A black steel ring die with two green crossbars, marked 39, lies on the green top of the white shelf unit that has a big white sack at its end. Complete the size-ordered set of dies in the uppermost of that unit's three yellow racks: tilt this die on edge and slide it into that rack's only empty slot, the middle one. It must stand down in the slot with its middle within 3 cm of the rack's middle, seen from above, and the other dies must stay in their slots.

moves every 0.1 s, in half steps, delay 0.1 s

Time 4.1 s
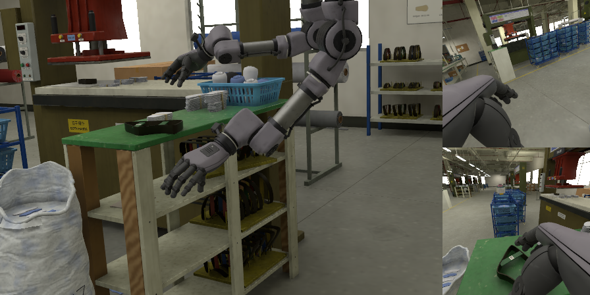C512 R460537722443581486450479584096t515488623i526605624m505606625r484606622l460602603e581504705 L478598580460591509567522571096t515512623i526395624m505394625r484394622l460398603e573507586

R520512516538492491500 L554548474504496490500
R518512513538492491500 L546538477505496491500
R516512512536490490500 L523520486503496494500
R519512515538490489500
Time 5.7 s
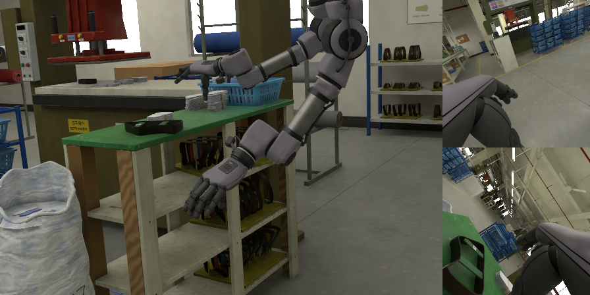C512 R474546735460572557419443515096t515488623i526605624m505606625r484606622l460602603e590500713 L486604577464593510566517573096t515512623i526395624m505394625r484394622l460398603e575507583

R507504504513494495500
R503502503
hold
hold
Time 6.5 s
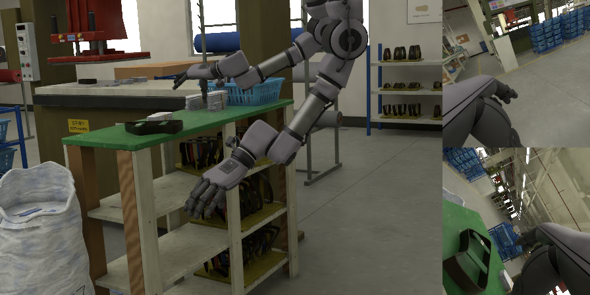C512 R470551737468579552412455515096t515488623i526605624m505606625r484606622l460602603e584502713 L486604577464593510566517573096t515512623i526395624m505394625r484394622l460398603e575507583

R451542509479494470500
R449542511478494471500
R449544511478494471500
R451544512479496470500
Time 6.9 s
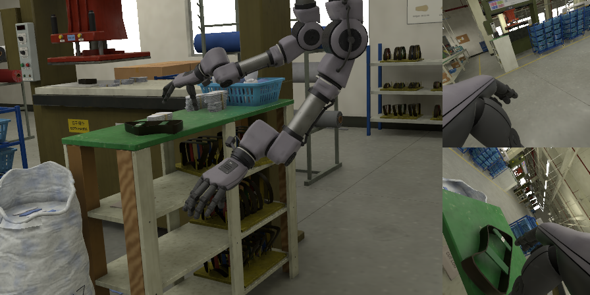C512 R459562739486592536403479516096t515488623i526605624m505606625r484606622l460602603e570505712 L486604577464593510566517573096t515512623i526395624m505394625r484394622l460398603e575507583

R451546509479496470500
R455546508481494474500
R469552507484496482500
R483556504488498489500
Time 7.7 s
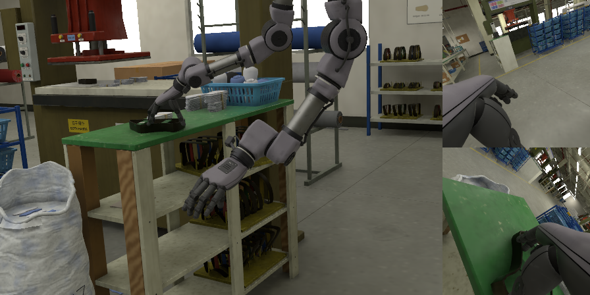C512 R449576741497598521401494513096t515488623i527616620m505607625r484606622l460602603e549504712 L485605577464593510566517573096t515512623i526395624m505394625r484394622l460398603e575507583

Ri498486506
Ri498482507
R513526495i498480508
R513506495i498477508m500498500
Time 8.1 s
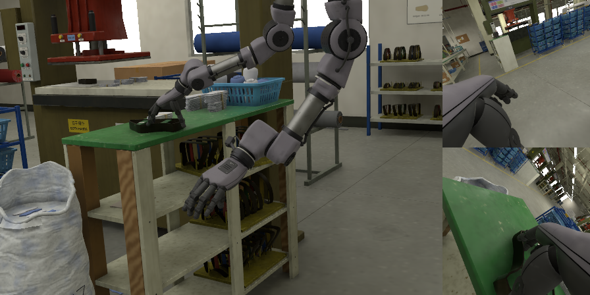C512 R449577741495598521401492513096t515488623i527616619m505607625r484606622l460602603e549504712 L485605577464593510566517573096t515512623i526395624m505394625r484394622l460398603e575507583

R514482497i497475508
R506456505500502489500i499494502
R501448520503506494500i501508498
R505476542506510497500i501511497
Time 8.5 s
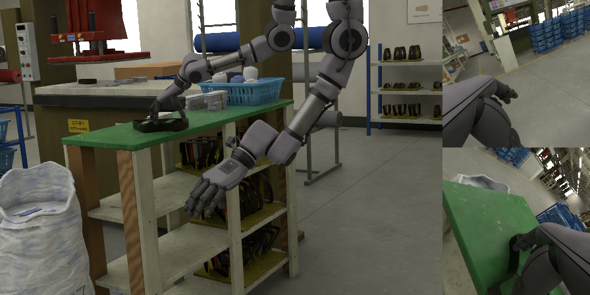C512 R451570743502598521401499516096t515488623i525598627m505606625r484606622l460602603e551503715 L486604576464593510566517573096t515512623i526395624m505394625r484394622l460398603e575507583

R506510549504512498500i501507498m500501500
R503534538501508499500
R501542517499504499500
R500544503496500499500
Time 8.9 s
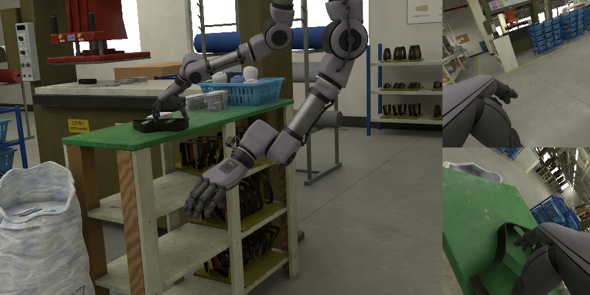C512 R452575751504597522402500522096t515488623i526605625m505606625r484606622l460602603e548502717 L486604577464593510566517573096t515512623i526395624m505394625r484394622l460398603e575507583

R500538500
R499522501
hold
hold
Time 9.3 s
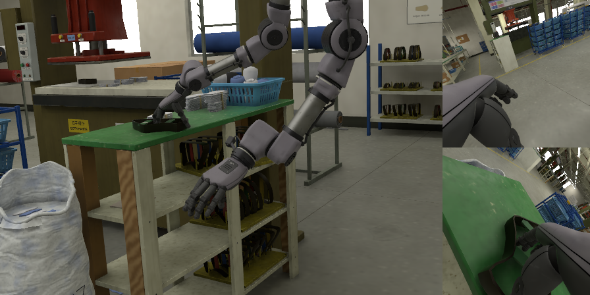C512 R452580750505598520402500522096t515485622i526605624m505606625r484606622l460602603e545502716 L486604577464593510566517573096t515512623i526395624m505394625r484394622l460398603e575507583

Rt501504501
R501502499t500503501i500498500m500498500r500498500l500499501
R511502500i500495501m500494500r500495500l501497502
R524502500499498501500
R521502501i499494500m500494500r500495500
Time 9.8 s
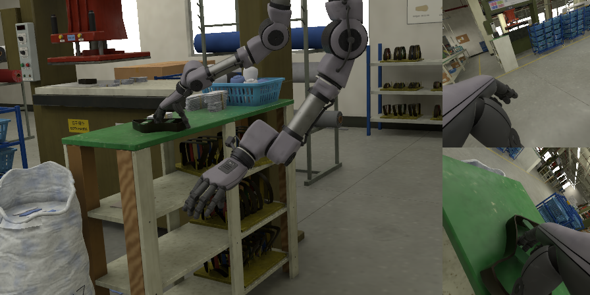C512 R454581750504598520402500521096t515488623i526601625m505602625r484602622l461600605e548502716 L486604576464593510566517573096t515512623i526395624m505394625r484394622l460398603e575507583

R508498500i499494500m500494500r500495500l501496502
R499488499i500499500m500494500r500495500l501496502
R500476500m500494500r500495500l501496502
R504464496497500500500m500495500r500495500l501496502
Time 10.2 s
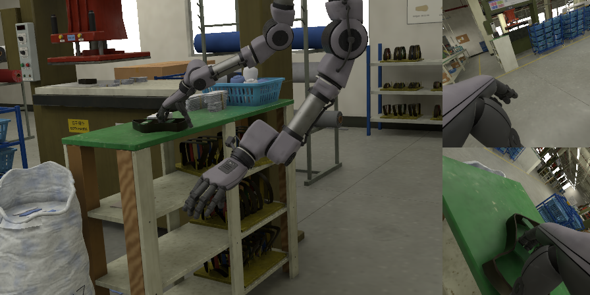C512 R455578750504598520402499521094t515488623i525599625m505595625r485597622l462595607e550503717 L486604576464593510566517573096t515512623i526395624m505394625r484394622l460398603e575507583

R505456488490500502500t500505501i500498500m500499500r501494500l501496502
R509446476483500504500t500514503i499493501m500497500
R513438465476500505500t500514503i499493501m500498500r500497500l501497501
R518438454469500507500t500512502i500494501m500497500r500498500
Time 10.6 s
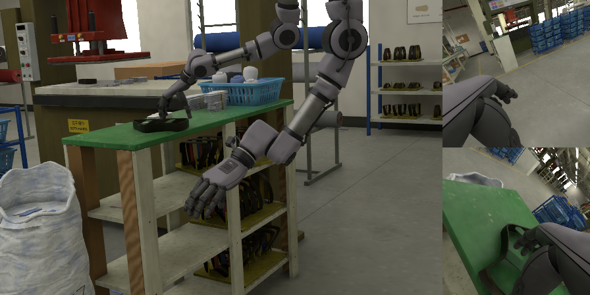C512 R457567745501600509402499521080t515499625i525594626m505593625r485591622l463589609e558502722 L486604577464593510566517573096t515512623i526395624m505394625r484394622l460398603e575507583

R520440448463500507500t500498499i500499499m500497500r500497500l500498500
R520448445461500507500t500497498i500498499m500495500r500495500l501496500
R519454444461500507500t500497498i500498499m500495500r500495500l501497500
R522456441461500507500t500502499i499495500m500495500r500495500l500499499
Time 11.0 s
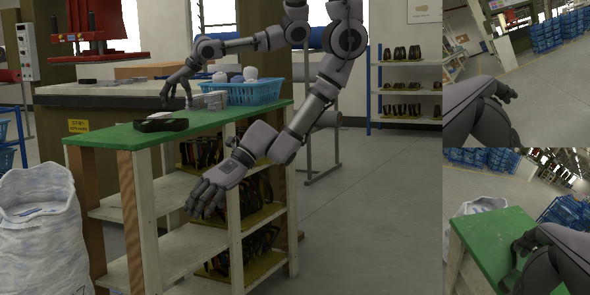C512 R461555731495598481402499521074t515500624i524590625m505587625r486585622l465581611e567498730 L486604577464593510566517573096t515512623i526395624m505394625r484394622l460398603e575507583

R520458443462500509500t500505500i499494500m500495500r500495500l500502498
R520458443462502509500t500506500i499494500m500495500r500495500
R522460441461502507500t500506500i499494500m500495500r500495500
R522460444461500507500t500506500i499494500m500495500r500495500l500499499
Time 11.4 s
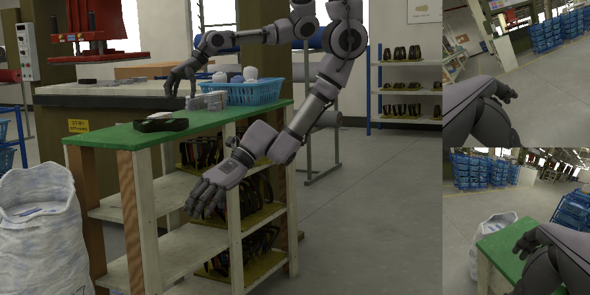C512 R465546718489589456402499522061t515506624i524583625m505581625r486580622l464583609e575494736 L486604576464593510566517573096t515512623i526395624m505394625r484394622l460398603e575507583

R522460444459500509500t500506500i499495500m500495500r500495500l501495500
R522460444461502510500t500506500i500495500m500495500r500495500l501494500
R520460443462502509500t500506500i500495500m500495500r500495500l501495500
R520460443461500507500t500505500i500495500m500495500r500495500l501495500
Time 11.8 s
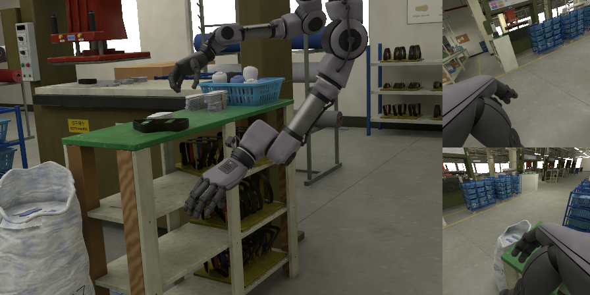C512 R469538707484576436403499523050t515512624i523577625m505575625r487574622l466577609e582490739 L486604576464593510566517573096t515512623i526395624m505394625r484394622l460398603e575507583

R520462445461500507500t500505500i500495500m500495500r500495500l501495500
R522464447462500509500t500505500i500496500m500495500r500495500l501495500
R523462442461500510500t500505500i500496500m500495500r500495500l501495500
R520462443462500509500t500505500i500496500m500495500r500495500l501495500
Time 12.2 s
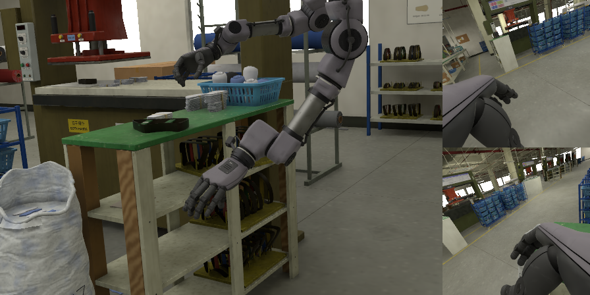C512 R473529694480555419403499523038t515518624i523572625m505569625r487568622l467571609e587488740 L486604577464593510566517573096t515512623i526395624m505394625r484394622l460398603e575507583

R520462443462500509500t500505500i500496500m500495500r500495500l501495500
R520464445463500507500t500505500i500496500m500495500r500495500l501495500
R519468450466500507500t500505500i500496500m500495500r500495500l501495500
R515472457472500507500t500505500i500496500m500495500r500495500l501495500
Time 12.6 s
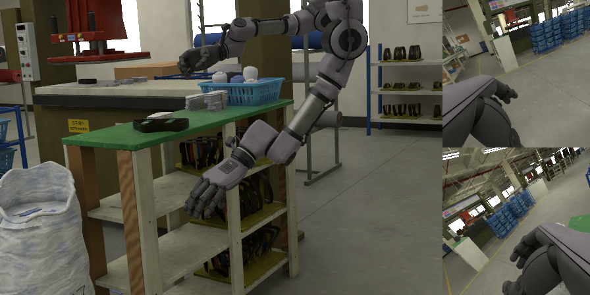C512 R478520681477528407403499524025t515524624i522566625m505562625r488561622l468564609e591489737 L486604577464593510566517573096t515512623i526395624m505394625r484394622l460398603e575507583

R513478465476500505500t500505500i500496500m500495500r500495500l501495500
R506488481t500505500i500496500m500495500r500495500l501495500
Rt500505500i500496500m500495500r500495500l501495500
Rt500505500i500495500m500495500r500495500l501495500
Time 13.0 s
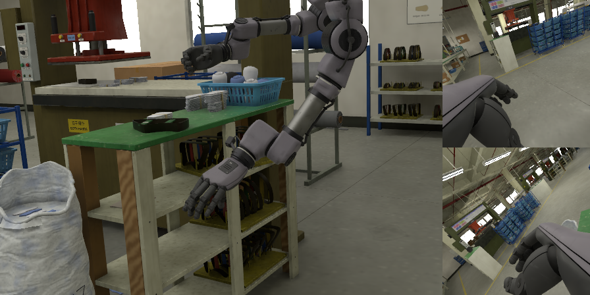C512 R479518678477521405403500524014t515530624i522562625m505556625r489555622l470558609e592490735 L486604577464593510566517573096t515512623i526395624m505394625r484394622l460398603e575507583

Rt500505500i500495500m500495500r500495500l501495500
Rt500505500i500495500m500495500l501495500
Rt500505500i500495500
Rt500505500i500495500
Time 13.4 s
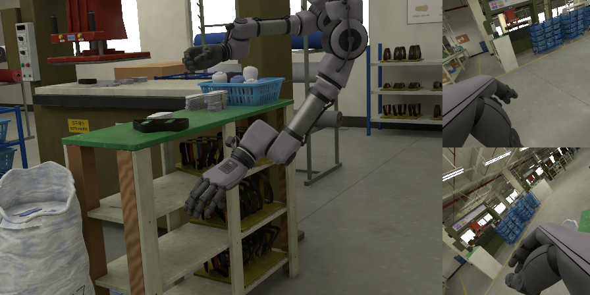C512 R479518678477521405403500524004t515535624i521557625m505551625r489551622l471553609e592490735 L486604577464593510566517573096t515512623i526395624m505394625r484394622l460398603e575507583

R500502503t499500500i500502500m500507500r499507500l499505500
R494510519511500497500t500495500i501507500m500511500r499511500l498511500
R486520539524500495500t500491500i501511500m500514500r499509500l498509500
R481526553531500493500t500489500i501512500m500512500r499509500l498510500
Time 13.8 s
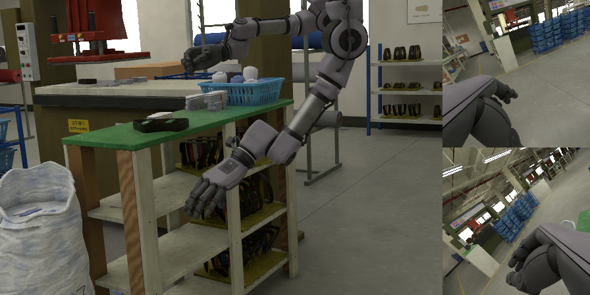C512 R477521683478531408403500523017t515531624i522563625m505563625r488561622l469562609e591489737 L486604576464593510566517573096t515512623i526395624m505394625r484394622l460398603e575507583

R479530562537500493500t500488500i501511500m500512500r499509500l498508500
R479532565539500493500t500488500i501511500m500511500r499510500l498510500
R477532563539500493500t500488500i501511500m500511500r499511500l497512500
R476534565541502491500t500488500i501511500m500511500r499512500l497513500
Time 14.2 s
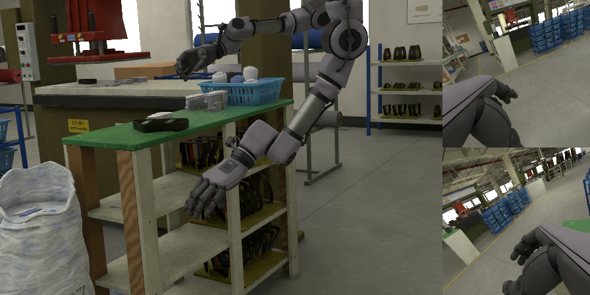C512 R473528697480556420403499523045t515517625i523577625m505577625r487573622l466575610e586487742 L486604577464593510566517573096t515512623i526395624m505394625r484394622l460398603e575507583

R476534562539502490500t500488500i501511500m500511500r499513500l497514500
R476536565541500491500t500489500i501511500m500512500r499514500l497513499
R474534563541500491500t500489500i501512500m500512500r499514500l498511498
R476536565541500491500t500489500i501512500m500511500r499513500l498509497
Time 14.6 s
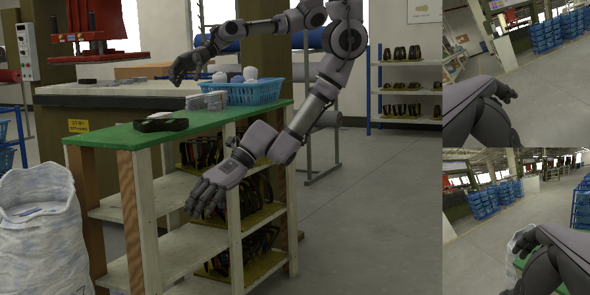C512 R468535709484575436403499523069t515505625i524589626m505589625r486588622l463590609e581487744 L486604577464593510566517573096t515512623i526395624m505394625r484394622l460398603e575507583

R477536560539500493500t500488500i501511500m500511500r499512500l498508497
R477536560539500493500t500488499i501508500m500511500r499510500l498508496
R476536562541500491500t500490498i501509499m500510500r499508500l498507496
R476538562541500491500r499507500
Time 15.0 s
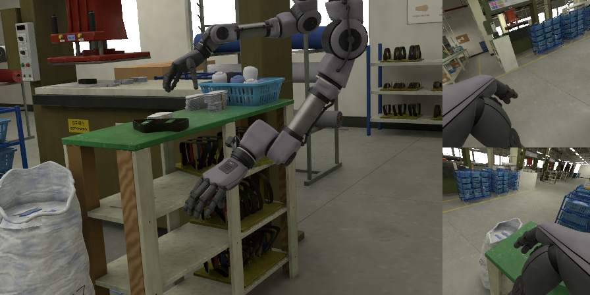C512 R464543723489591460402498522096t515491624i526602625m505603625r484602622l461598605e574491741 L486604577464593510566517573096t515512623i526395624m505394625r484394622l460398603e575507583

R477538560541500491500
R477538558541500491500
R476538559541500491500
R477540555539500493500
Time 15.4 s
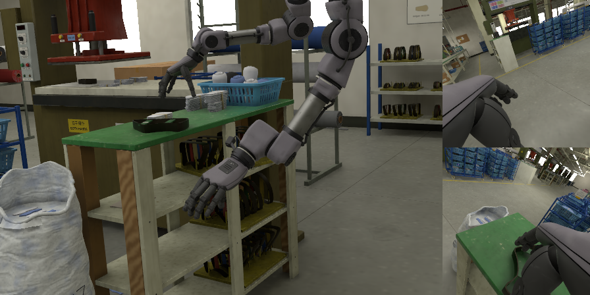C512 R459552737496599487402499522096t515488623i526606624m505606625r484607622l461599605e566496734 L486604577464593510566517573096t515512623i526395624m505394625r484394622l460398603e575507583

R481542548538500491500
R483546539537500493500
R486548530534500493500
R490546523529500495500
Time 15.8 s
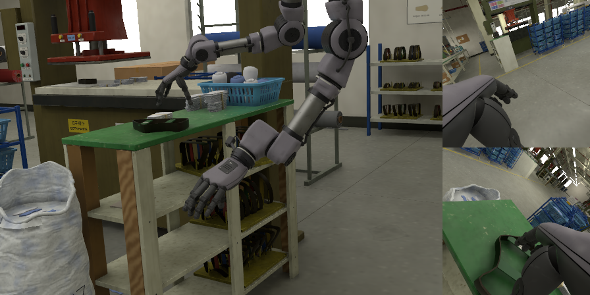C512 R456561748501599512402499521096t515488623i526606624m505606625r484607622l461599605e558501725 L486604577464593510566517573096t515512623i526395624m505394625r484394622l460398603e575507583

R492536514525500496500
R496522507515500498500
R499508501
hold
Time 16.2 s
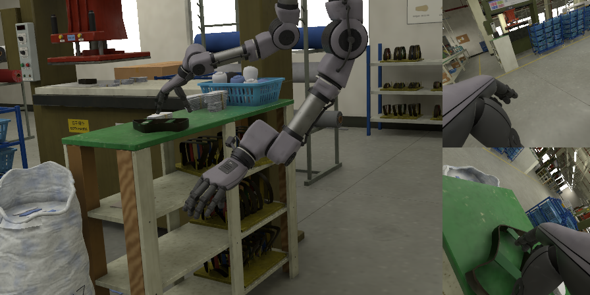C512 R455566750503597524402498521096t515488623i526606624m505606625r484607622l461599605e555502720 L486604576464593510566517573096t515512623i526395624m505394625r484394622l460398603e575507583

hold
R504522498500498500500
R506544500499496499500
R506552500
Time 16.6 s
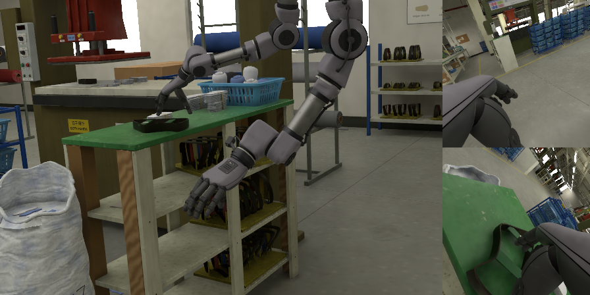C512 R455570750504597523402499520096t515488623i526606624m505606625r484607622l461599605e554502719 L486604577464593510566517573096t515512623i526395624m505394625r484394622l460398603e575507583

R500548500497498500500
R499542501496500499500
R499538501496500499500
R499522501
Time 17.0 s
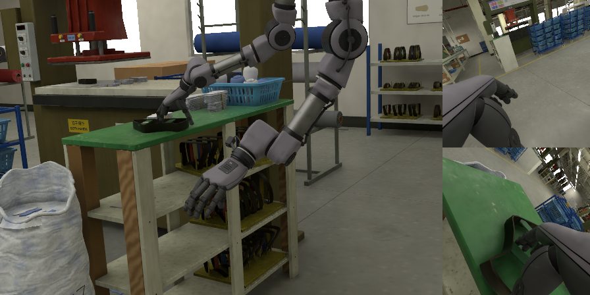C512 R455579750504598521402500519096t515488623i526606624m505606625r484607622l461599605e550503717 L486604577464593510566517573096t515512623i526395624m505394625r484394622l460398603e575507583

hold
hold
R500500500
Rt500507502i500498501m500499500r500498500l501497501
Rt500510502i500495501m500495500r500495500l501495503
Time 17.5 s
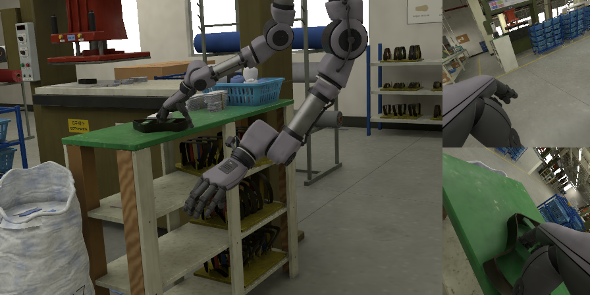C512 R455580750504598521402500519096t515490624i526605625m505605625r484605622l461597606e550503717 L486604577464593510566517573096t515512623i526395624m505394625r484394622l460398603e575507583

Rl501495502
Ri500501500m500495500r500496500l501495502
Rt500503500m500495500r500496500l500498501
Rt500503500m500495500r500496500l501497501
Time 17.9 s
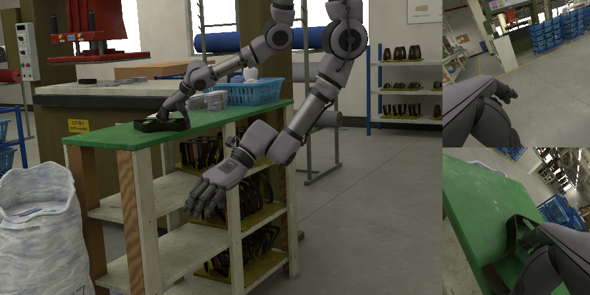C512 R455580750504598521402500519088t515498625i526602626m505600625r484600622l463592608e550503717 L486604577464593510566517573096t515512623i526395624m505394625r484394622l460398603e575507583

Rm500495500r500496500l501495501
Rt500503499m500495500r500496500l501497501
Rt500503500m500495500r500496500l501496501
Rt500503500m500495500r500496500l501494500
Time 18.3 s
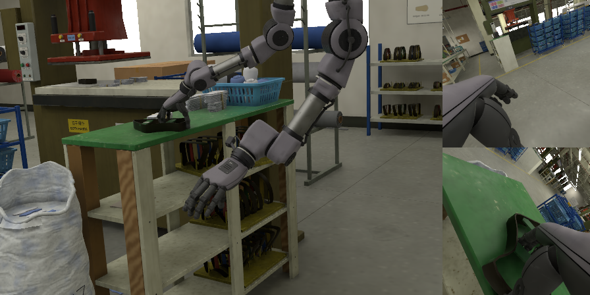C512 R455580750504598521402500519082t515501624i526603625m505593625r485595622l463588609e550503717 L486604577464593510566517573096t515512623i526395624m505394625r484394622l460398603e575507583

Rt500505500m500495500r500496500
Rt500499500m500495500r500496500l501496500
Rt500499500m500495500r500496500l501496500
Rm500495500r500501500l501494500
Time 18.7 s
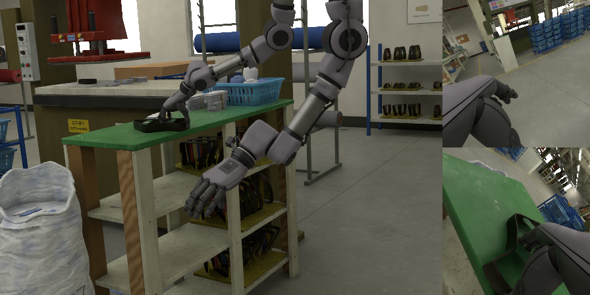C512 R455580750504598521402500519079t515501624i526603625m505587625r485591622l465581609e550503717 L486604577464593510566517573096t515512623i526395624m505394625r484394622l460398603e575507583

Rm500495500r500501500
Rm500495500l501495500
Rm500495500l501495500
Ri500501500m500499500l500499501
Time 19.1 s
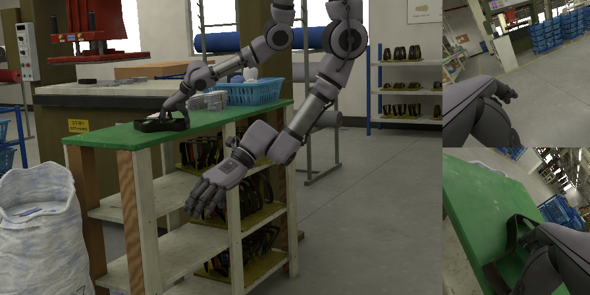C512 R455580750504598521402500519077t515501624i526603625m505582625r485592622l466573609e550503717 L486604577464593510566517573096t515512623i526395624m505394625r484394622l460398603e575507583

Rt500514500i500493502m500497499r500499500l497514500
Rt501529498i499486503m500494498r500497500
R500498500t502538496i499480504m500490498r500496500
R497488500i499484503r500495500
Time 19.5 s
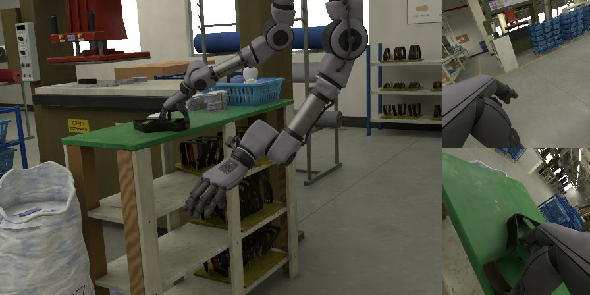C512 R455580750504598521402500519070t515506625i525599627m505582625r485592622l463587609e550503717 L486604577464593510566517573096t515512623i526395624m505394625r484394622l460398603e575507583

R500474500499500501500t502536494i499482502m500487498r500494500l500498500
R501460496496500502500t503537494i499483502
R501448490492500503500t504538494i499485501m500489498
R505436477483502506500i500489501r500494500
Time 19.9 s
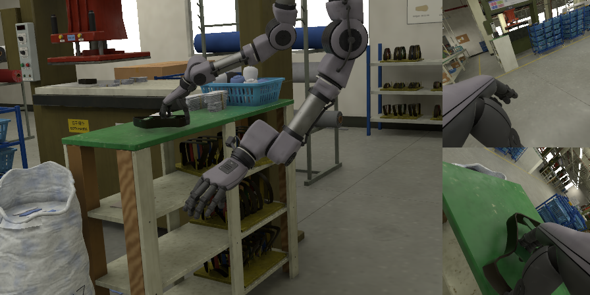C512 R456574749505598517402501520067t514505625i525593627m505580625r485591622l464585610e553502719 L486604576464593510566517573096t515512623i526395624m505394625r484394622l460398603e575507583

R510428466476502508500
R517430455471500508500
R518436448466500510500
R519444444464502510500
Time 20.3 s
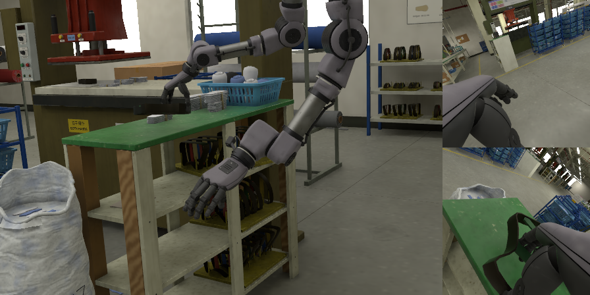C512 R459559737499600493402500520066t515505625i525593627m505580625r485591622l464585609e563500727 L486604576464593510566517573096t515512623i526395624m505394625r484394622l460398603e575507583

R520450443462502511500
R519454444464500510500
R519454444464500510500
R519454444461502510500
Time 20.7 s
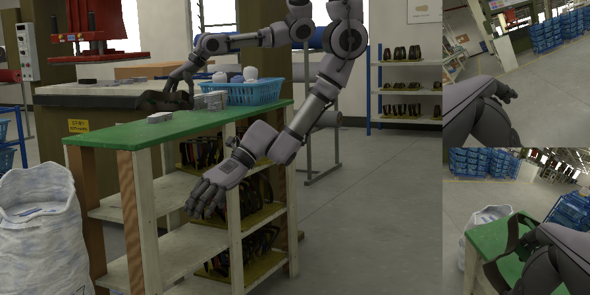C512 R463551726494596471402500521066t516505625i525594627m505580625r485591622l464585609e571496733 L486604576464593510566517573096t515512623i526395624m505394625r484394622l460398603e575507583

R520456445461502510500t501537493i500490501
R520456445462502511500
R519456444462502511500
R519458444462500511500t501537494i500490502r500494500
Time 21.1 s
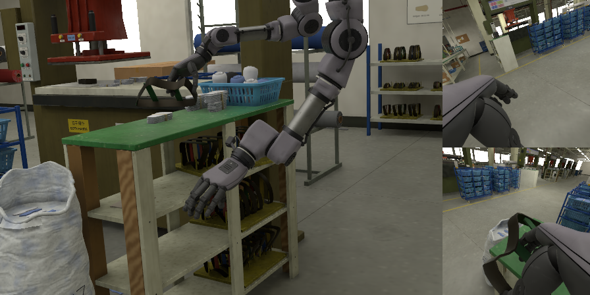C512 R467542713488584446402500522066t515506625i525594627m505580625r485591622l464585609e578492739 L486604576464593510566517573096t515512623i526395624m505394625r484394622l460398603e575507583

R519458444462500511500i500490502r500494500
R519458447464502510500i500489502r500494500
R520458445464502510500i500488502r500494500
R520458445462502511500i500487502r500494500
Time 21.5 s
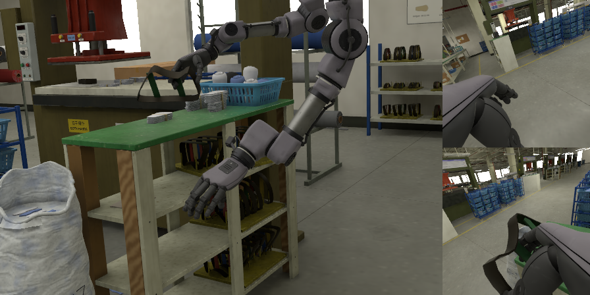C512 R472532699482563424403500523067t515506625i525596627m505580625r485590622l464586609e584489740 L486604577464593510566517573096t515512623i526395624m505394625r484394622l460398603e575507583

R520458443462500511500i500487502m500490499r500494500
R520462445464500510500i500487502
R518460445464502510500i500487502
R518462448464502510500i500487501
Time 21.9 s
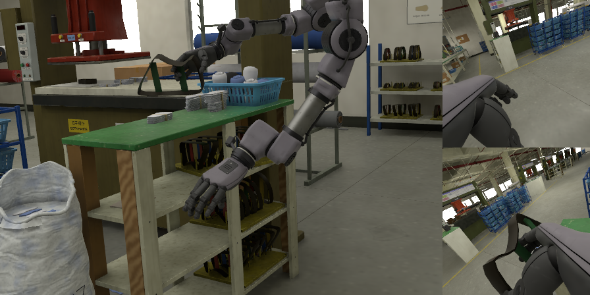C512 R476525688479543412403501523067t515506625i525596627m505580625r485589622l464586609e589489738 L486604577464593510566517573096t515512623i526395624m505394625r484394622l460398603e575507583

R518464451466500510500i500487501
R514470458473500508500i500488501
R511478467480500506500i501490501r500494500
R506486481487500505500i501491502r500494500l500499500
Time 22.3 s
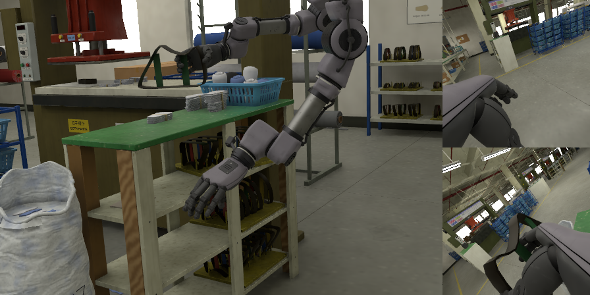C512 R479518679477523405403501524066t515506625i525594627m505580625r485589622l464586609e592490735 L486604576464593510566517573096t515512623i526395624m505394625r484394622l460398603e575507583

Ri501490502r500494500
Ri501490502r500494500
R499498499t501536494i501487502r500494500
R499498499502500504500i501487502r500494500
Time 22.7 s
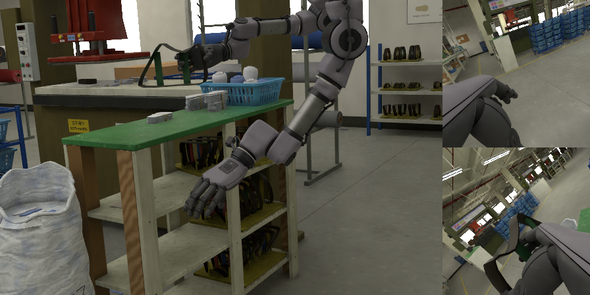C512 R479518678477520405403501524067t515506625i525596627m505580625r485589622l464585609e592489735 L486604577464593510566517573096t515512623i526395624m505394625r484394622l460398603e575507583

Ri501487502r500495500
Ri501488502r500495500
Ri501488502r500495500 B500499499
Ri501488502r500495500 B498495490
